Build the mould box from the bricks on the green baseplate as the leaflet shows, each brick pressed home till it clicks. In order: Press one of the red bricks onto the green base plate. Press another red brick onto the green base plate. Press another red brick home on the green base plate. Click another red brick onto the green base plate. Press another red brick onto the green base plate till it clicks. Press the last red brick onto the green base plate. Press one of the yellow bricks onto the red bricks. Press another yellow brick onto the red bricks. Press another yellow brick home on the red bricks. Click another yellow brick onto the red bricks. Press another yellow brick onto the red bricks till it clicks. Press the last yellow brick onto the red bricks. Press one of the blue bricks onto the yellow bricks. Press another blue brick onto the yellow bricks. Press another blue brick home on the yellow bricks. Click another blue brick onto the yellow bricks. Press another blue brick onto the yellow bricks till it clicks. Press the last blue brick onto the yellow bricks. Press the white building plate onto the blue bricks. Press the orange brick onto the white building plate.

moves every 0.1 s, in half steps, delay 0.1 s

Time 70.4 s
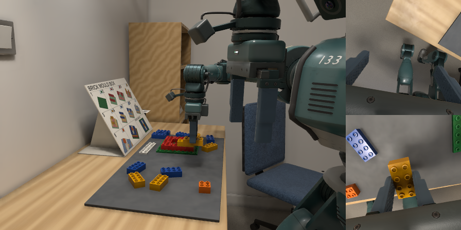C511 R513562477500600499517501599030e550510543 L525522357499600501492499600110e569480298

R500504604
R500504604
R500508602502498500500
R499512600
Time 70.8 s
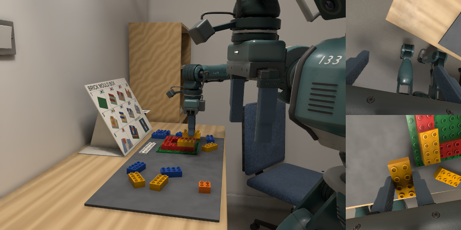C511 R513563500500600499517501599030e568509552 L525522357499600501492499600110e569480298

R500516602
R500520602500500500500
R500528593
R500532581
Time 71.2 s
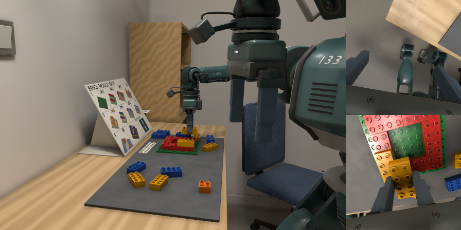C511 R513567525500600500516500599030e583507555 L525522357499600501492499600110e569480298

R501528561
R500520536500498500500
R498510514
hold
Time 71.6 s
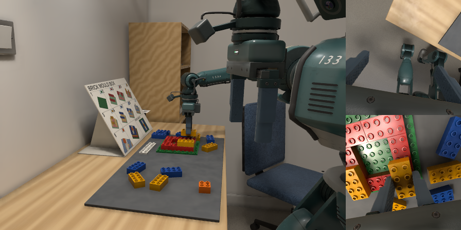C511 R513572537500600500515500599030e585507555 L525522357499600500492499600110e569480298

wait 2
R500500500
R500502500
R500508500500500502500
R500512498
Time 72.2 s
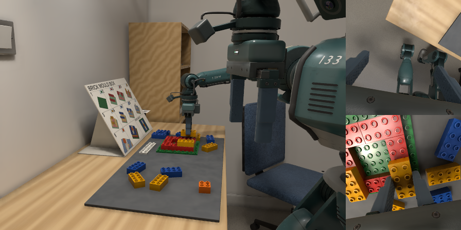C511 R513573537500600500515500599030e585507555 L525522357499600500492499600110e569480298

R500512500
R500512500
R500514500
R500518500
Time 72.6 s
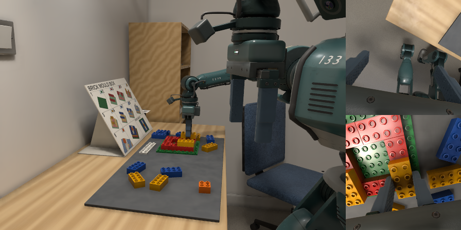C511 R513575537499600500515500599030e585507555 L526522357499600501492499600110e569480298

R500522500500500500500
R500526500
R500530500
R500526500
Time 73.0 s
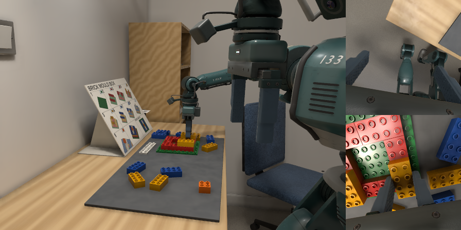C511 R513576537498600500515500599030e585507555 L526522357499600501492499600110e569480298

R500516500
R500506500
R500504500
hold
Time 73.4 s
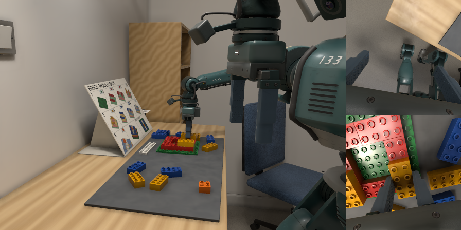C511 R513576537499600500515500599030e585507555 L526522357499600501492499600110e569480298

R500502498
hold
R500500500
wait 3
R500500500500500500512
hold
hold
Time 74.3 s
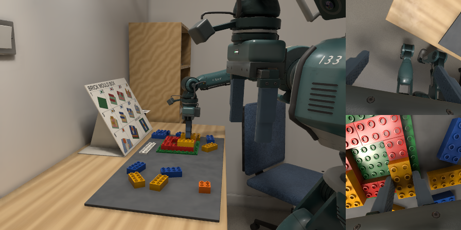C511 R513576537499600500515500599032e585507555 L525522357499600500492499600110e569480298

hold
hold
R500490500500500498500
R502476498500498498500
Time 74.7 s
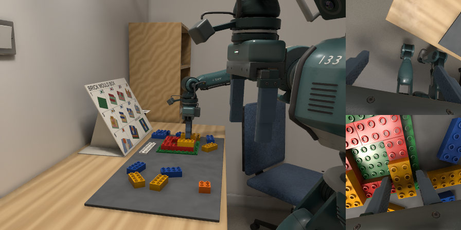C511 R513576537499600500515500599042e585507555 L525522357499600500492499600110e569480298

R510466490500482498500
R525464479500460498500
R539474467500448500500
R550492459498444500500
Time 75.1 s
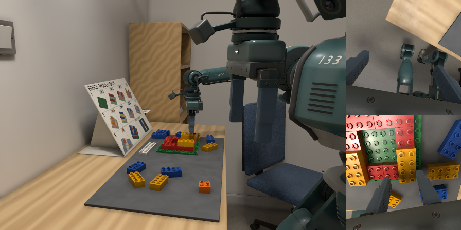C511 R516569534500600500495500600042e587506555 L525522357499600500492499600110e569480298

R553508456498442500500
R553518456500440498500
R548528459500444498500
R539536467498450500500
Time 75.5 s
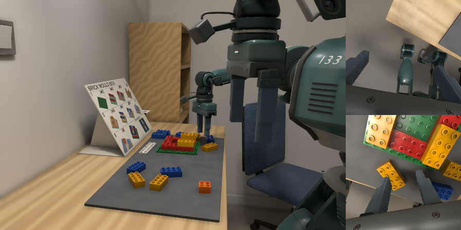C511 R529572523500600500447500585042e596503555 L525522357499600500492499600110e569480298

R526532477498462500500
R514522487500476500500e504506501
R505512495500488500500
hold
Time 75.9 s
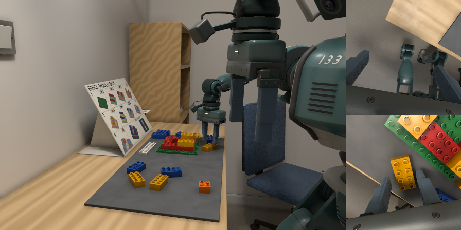C511 R533577520499600500431499572042e597503555 L525522357499600500492499600110e569480298

R502500500500500498500
hold
R500502500
R498508502
